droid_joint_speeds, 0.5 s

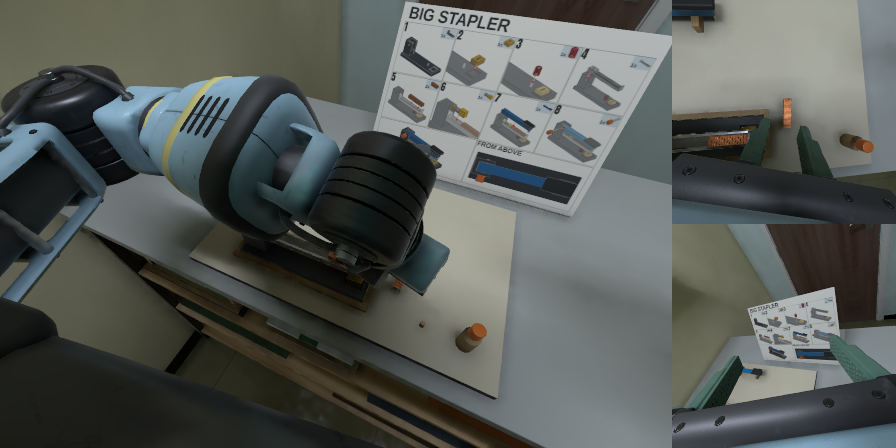R joints 101 61 -17 129 75 -84 -131, 491 -280 1194, 86 36 -38, 28 -93 -25, 110. L joints 119 20 -85 125 -113 90 79, 427 -1 894, 37 -17 -91, -42 -91 0, 35. Torso joints 337. Base. Head 16 51. Camera 210 21 1231, 60 17 -78, 27 -96 0

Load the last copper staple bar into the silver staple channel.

[0.00, 0.00, 0.00, 0.00, 0.00, 0.00, 0.00, 0.00, -0.03, -0.15, -0.09, -0.15, -0.07, 0.08, 0.32, 0.68, 0.001, 0.000, 0.000, 0.000, 0.00, 0.00]
